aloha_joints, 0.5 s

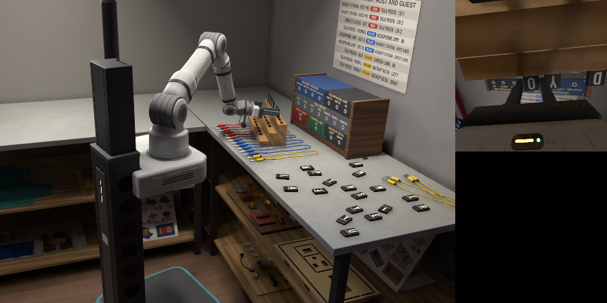R joints -30 58 95 67 -71 -25, 736 165 131, 85 -51 -12, 51 86 0, 35. Torso joints 519. Base. Camera -742 -1425 796, 56 74 -38, 81 -59 3
[-0.521, 1.005, 1.663, 1.163, -1.235, -0.433, 0.32, 0.519, 0.000, 0.000, 0.000]

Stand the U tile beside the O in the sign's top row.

[-0.544, 0.905, 1.790, 1.162, -1.195, -0.398, 0.32, 0.519, 0.000, 0.000, 0.000]
